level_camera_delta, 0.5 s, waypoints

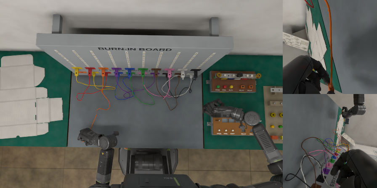R 374 1112 101, -33 59 74, -91 0 -41, 16, tips 17 25 106, 17 69 108, 7 44 74, -10 40 66, -21 39 60. L -326 1216 -112, -59 64 -49, 59 -7 -81, 4, tips 17 -33 106, 19 -59 108, 6 -45 63, -10 -43 56, -22 -42 51. Base. Camera 1275, 1 99 13, 100 -1 0

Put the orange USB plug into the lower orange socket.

R500500500500500500501m500500500r500500500l501500501 L486471541493541480496t502487493i503513492m500500500r500500500l501500500
